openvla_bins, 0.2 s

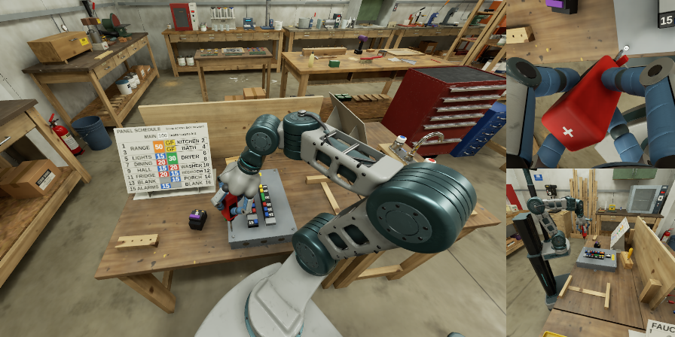R -72 102 577, -37 67 64, 61 70 -38, 37, tips 0 -27 156, 28 0 157, 0 28 158, -28 0 157. Base. Head -38 43. Camera 753, 0 -73 -68

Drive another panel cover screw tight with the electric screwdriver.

128 130 129 128 127 127 35 128 128 128 128 128 128 128 128 128 128 128 128 128 128 128 128 128
